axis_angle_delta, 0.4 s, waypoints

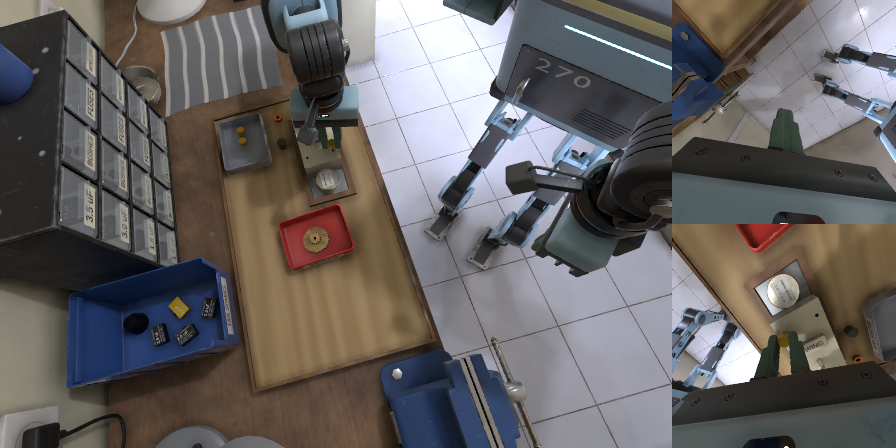R 410 -332 977, 1 1 -100, 59 -81 0, 15. L 426 55 1086, 0 0 -100, -100 -4 0, 0. Base. Camera 670 -50 1532, -22 -28 -93, -61 78 -9

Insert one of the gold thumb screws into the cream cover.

right position: 0.0 0.0 -1.1; gripper: 1.1
left position: 0.0 0.0 0.0; gripper: 0.0
base: 0.0 0.0 0.0
